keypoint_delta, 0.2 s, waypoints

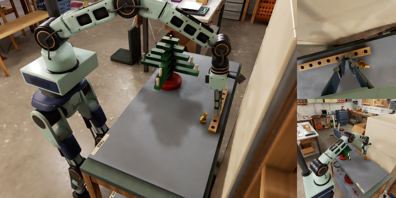R 287 638 700, 13 99 -6, -41 -1 -91, 12. Base. Camera 707, -1 64 77, 100 1 0

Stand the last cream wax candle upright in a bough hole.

R500495500498500495502500503 B500500500
